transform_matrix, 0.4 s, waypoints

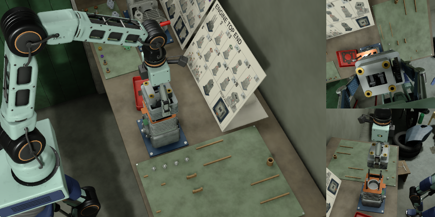R 462 71 291, 0 -1 -100, 1 -100 1, 113. Base. Camera 258 -830 1469, 14 58 -80, 95 -31 -7
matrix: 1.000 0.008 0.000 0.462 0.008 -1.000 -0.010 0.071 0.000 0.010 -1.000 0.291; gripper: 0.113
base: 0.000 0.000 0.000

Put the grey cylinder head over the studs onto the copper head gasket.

matrix: 1.000 0.009 0.003 0.469 0.009 -1.000 -0.003 0.131 0.002 0.003 -1.000 0.291; gripper: 0.104
